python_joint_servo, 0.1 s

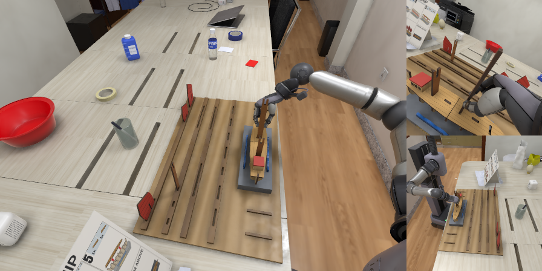R joints 138 96 52 93 -63 -69 -11, 438 -373 177, -10 42 -90, 97 24 0, 5, tips 14 27 104, 13 53 106, 6 38 53, -8 37 47. Torso joints 690. Base. Camera 353 199 711, 34 -60 -73, -89 -45 -5
arm.servo_j([2.407, 1.683, 0.905, 1.623, -1.092, -1.203, -0.187])
arm.gripper.move(0.005)
arm.move_thumb(0.014, 0.027, 0.104)
arm.move_index(0.013, 0.053, 0.106)
arm.move_middle(0.006, 0.038, 0.053)
arm.move_ring(-0.008, 0.037, 0.047)
torso.move(0.690)
base.move(0.000, 0.000, 0.000)

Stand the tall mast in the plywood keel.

arm.servo_j([2.403, 1.684, 0.899, 1.623, -1.091, -1.196, -0.192])
arm.gripper.move(0.000)
arm.move_thumb(0.015, 0.038, 0.101)
arm.move_index(0.015, 0.042, 0.102)
